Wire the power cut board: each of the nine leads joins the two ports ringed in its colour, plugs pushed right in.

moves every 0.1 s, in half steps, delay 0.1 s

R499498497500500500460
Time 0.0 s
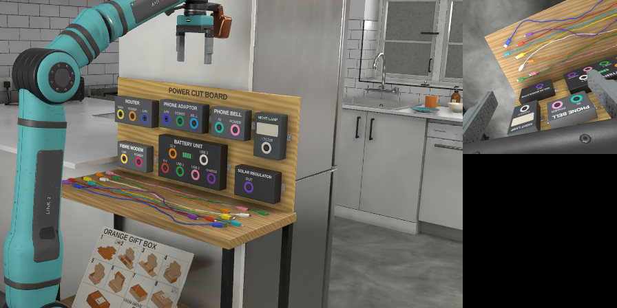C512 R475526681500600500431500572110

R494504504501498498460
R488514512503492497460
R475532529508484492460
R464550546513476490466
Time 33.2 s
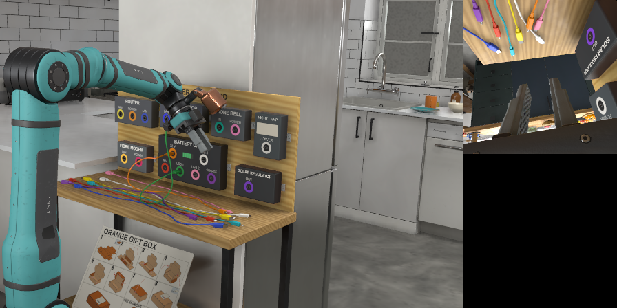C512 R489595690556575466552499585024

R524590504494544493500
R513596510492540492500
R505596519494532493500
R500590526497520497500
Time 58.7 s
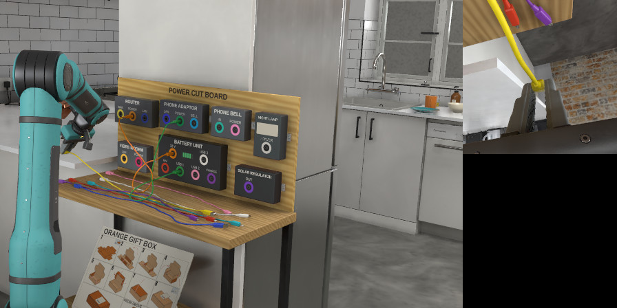C512 R358612762446572544437500423013

R499496497
R498496495
R492494484500504500500
R484490465502510501500
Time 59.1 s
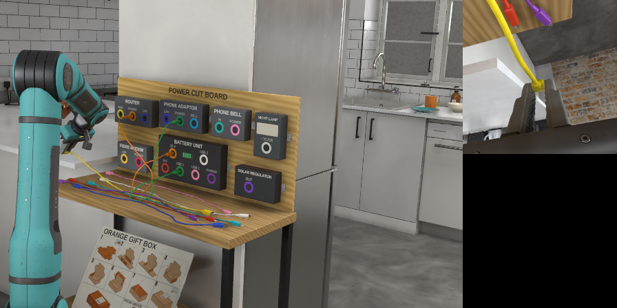C512 R358612762446572545436500423013

R471486440503520503500
R463482417505530504500
R455480401507536505500
R453480394507540505500
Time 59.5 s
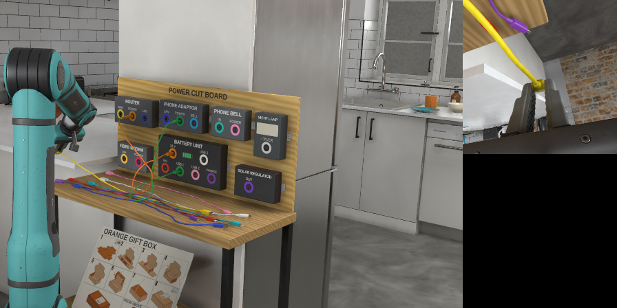C512 R352610751452570553426500433013

R458482398507540505500
R466484406506540502500
R478486422506538502500
R489488437504534502500
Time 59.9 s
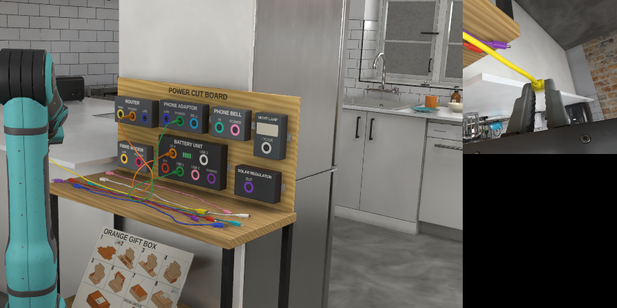C512 R345607731468566568410501456013

R501490455504532502500
R516492468502532501500
R538494486500534500500
R562498506498536499500
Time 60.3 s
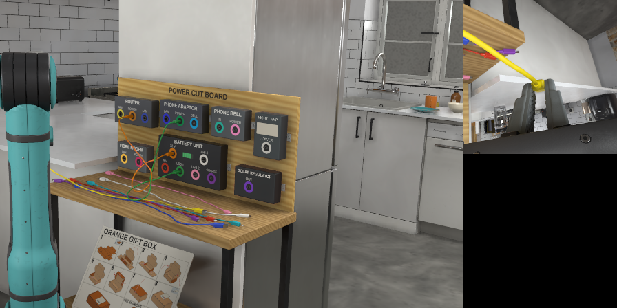C512 R347606725481565574403500475013

R583500535498540499500
R594500556498542499500
R589496572500544500500
R578492582501546498500
